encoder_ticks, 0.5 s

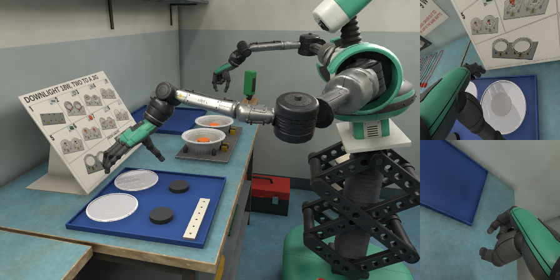R joints 127 70 -113 105 68 -62 52, 595 -336 901, 1 -1 -100, 98 -18 1, 18, tips 15 23 124, 15 70 126, 6 44 75, -10 40 66, -21 39 59. L joints 84 56 -65 74 48 -72 53, 673 443 844, 0 0 -100, -82 -58 0, 96, tips 14 28 113, 21 -122 114, 4 -122 115, -13 -123 112, -29 -119 90. Torso joints 160. Base. Camera 279 1168 1229, 22 -91 -36, -97 -24 0
3494,2843,763,3243,2827,1348,2634,18,15,23,124,15,70,126,6,44,75,-10,40,66,-21,39,59,3001,2688,1313,2887,2597,1232,2655,96,14,28,113,21,-122,114,4,-122,115,-13,-123,112,-29,-119,90,160,0,0,2048

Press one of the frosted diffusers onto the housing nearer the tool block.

3493,2843,763,3243,2826,1348,2636,18,15,23,124,16,69,126,6,44,75,-10,40,66,-21,39,60,2975,2684,1310,2878,2587,1260,2666,96,15,29,113,21,-122,114,4,-123,115,-13,-123,112,-29,-120,90,160,0,0,2048
